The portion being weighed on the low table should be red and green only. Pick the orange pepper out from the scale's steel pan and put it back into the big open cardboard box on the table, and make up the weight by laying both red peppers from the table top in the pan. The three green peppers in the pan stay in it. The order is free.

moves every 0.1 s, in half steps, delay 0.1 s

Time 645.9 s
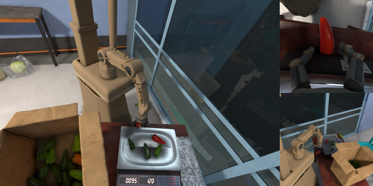C547 R527696353500600500598500522060t500462622i510537623m490537623e506593375

R499528498t500502500i500497500m500497500
R499518498t500504500i500495500m500495500
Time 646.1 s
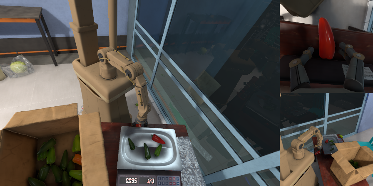C547 R527699353500600501598500522061t500462622i510537623m490538623e507597374

R499510498t500504500
R501506497t500505500i500495500m500495500
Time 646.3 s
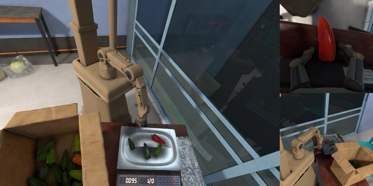C547 R527701353500600500598500522056t500464623i510534623m490535623e507599374

R499504498t500504500i500495500m500495500
R500504500t500505500i500495500m500495500
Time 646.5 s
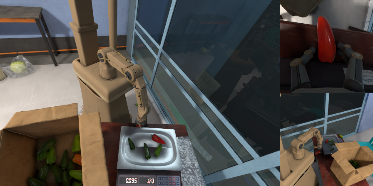C547 R527702353500600500598500522051t500467623i510532623m490532623e507600374

R500504500t500505500i500495500m500495500
R499504498t500505500i500495500m500495500
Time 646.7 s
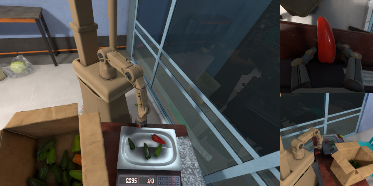C547 R527702353500600500598500522045t500469623i510529623m490529623e507601374

Rt500506500i500495500m500495500
Rt500506500i500494500m500495500
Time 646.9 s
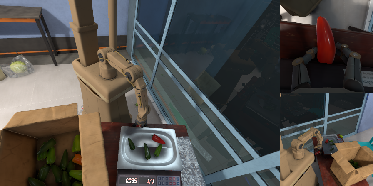C547 R527703353500600500598499522040t500472623i510526624m490527623e507601374

Rt500501500i500499500m500495500
Rt500503499i500498499m500498499
Rt500507498i500495498m500496499
